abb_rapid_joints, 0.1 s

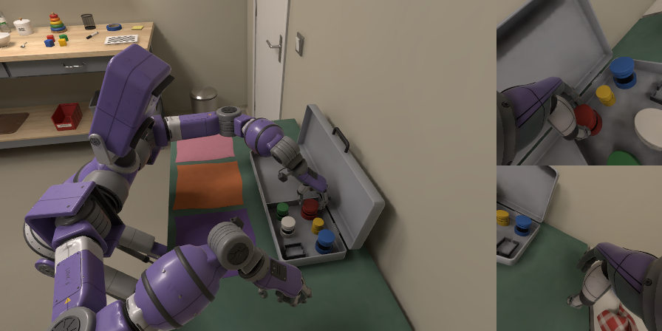R joints 139 66 -84 105 -104 77 -140, 578 -292 953, 0 0 -100, 100 1 0, 57, tips 15 11 124, 24 83 125, 7 83 125, -10 40 66. L joints 124 28 -81 81 59 -72 50, 684 83 861, 0 0 -100, -100 9 0, 46, tips 15 -15 124, 23 -76 125, 6 -76 125, -10 -43 56. Torso joints 262. Base. Camera 535 -638 1613, -7 77 -64, 100 9 0
T_ROB_R: MoveAbsJ [138.6,65.9,-83.6,104.8,-104.1,76.6,-140.2], vmax, fine, tool0;
T_ROB_R: g_MoveTo 57.2;
T_ROB_R: Set_thumb [15.0,10.6,124.4];
T_ROB_R: Set_index [24.0,82.7,125.4];
T_ROB_R: Set_middle [6.6,83.0,125.3];
T_ROB_R: Set_ring [-9.9,40.2,65.8];
T_ROB_L: MoveAbsJ [124.0,28.4,-81.3,80.8,59.4,-71.7,49.7], vmax, fine, tool0;
T_ROB_L: g_MoveTo 45.8;
T_ROB_L: Set_thumb [14.5,-15.1,124.4];
T_ROB_L: Set_index [23.0,-75.7,125.3];
T_ROB_L: Set_middle [6.4,-76.2,125.2];
T_ROB_L: Set_ring [-9.9,-43.4,56.0];
Set_torso [262.0];
Set_base [0.0,0.0,0.0];

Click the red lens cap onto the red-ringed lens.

T_ROB_R: MoveAbsJ [138.4,65.8,-83.7,104.8,-104.2,76.4,-140.2], vmax, fine, tool0;
T_ROB_R: g_MoveTo 57.6;
T_ROB_R: Set_thumb [15.0,10.7,124.4];
T_ROB_R: Set_index [24.0,82.8,125.5];
T_ROB_R: Set_middle [6.7,83.2,125.3];
T_ROB_R: Set_ring [-9.9,40.4,65.4];
T_ROB_L: MoveAbsJ [124.4,28.5,-83.0,80.7,59.8,-70.6,50.3], vmax, fine, tool0;
T_ROB_L: g_MoveTo 31.1;
T_ROB_L: Set_thumb [18.5,-55.2,111.9];
T_ROB_L: Set_index [20.8,-53.9,119.4];
T_ROB_L: Set_middle [6.0,-56.3,118.3];
T_ROB_L: Set_ring [-9.9,-43.5,56.0];
Set_torso [263.3];
Set_base [-0.1,0.1,0.0];
